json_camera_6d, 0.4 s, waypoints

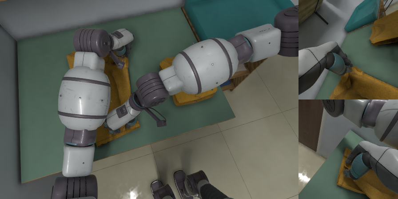R -108 110 699, -7 40 91, -94 27 -19, 25, tips 22 34 153, 30 79 155, 6 80 154. L -109 -202 764, -9 22 97, -53 81 -24, 0, tips 20 -47 154, 31 -61 155, 6 -62 154. Base. Camera 721, 2 -38 -93
{"right": {"position": [-0.108, 0.110, 0.699], "rotation": [0.323, 0.875, -0.361, -0.944, 0.272, -0.187], "gripper": 0.025, "thumb": [0.022, 0.034, 0.153], "index": [0.030, 0.079, 0.155], "middle": [0.006, 0.080, 0.154]}, "left": {"position": [-0.109, -0.202, 0.764], "rotation": [0.843, 0.535, -0.047, -0.530, 0.814, -0.237], "gripper": 0.000, "thumb": [0.020, -0.047, 0.154], "index": [0.031, -0.061, 0.155], "middle": [0.006, -0.062, 0.154]}, "base": [0.000, 0.000, 0.000]}

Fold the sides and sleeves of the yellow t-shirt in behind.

{"right": {"position": [-0.104, 0.108, 0.700], "rotation": [0.323, 0.876, -0.359, -0.944, 0.272, -0.185], "gripper": 0.012, "thumb": [0.021, 0.040, 0.153], "index": [0.030, 0.070, 0.155], "middle": [0.006, 0.072, 0.154]}, "left": {"position": [-0.111, -0.202, 0.763], "rotation": [0.839, 0.541, -0.048, -0.536, 0.811, -0.235], "gripper": 0.000, "thumb": [0.024, -0.077, 0.142], "index": [0.029, -0.043, 0.146], "middle": [0.007, -0.055, 0.150]}, "base": [0.000, 0.000, 0.000]}
